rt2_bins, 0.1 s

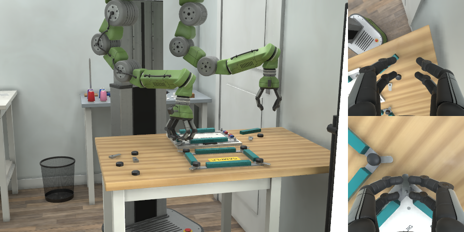R 415 -125 32, 8 -16 -98, -94 -35 -1, 8, tips 18 -12 130, 18 12 130, -18 13 131, -18 -22 130. L 413 393 117, 0 0 -100, 71 71 0, 41, tips 19 29 147, 18 -28 147, -18 -28 146, -18 29 146. Base. Camera 1862 -1165 509, -80 56 -20, 57 82 0

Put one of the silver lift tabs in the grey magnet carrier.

0 128 129 129 128 128 128 243 128 129 128 128 128 128 128 128 128 128 128 128 128 128 128 128 128 128 170 128 128 128 128 128 128 128 128 128 128 128 128 128 128 128
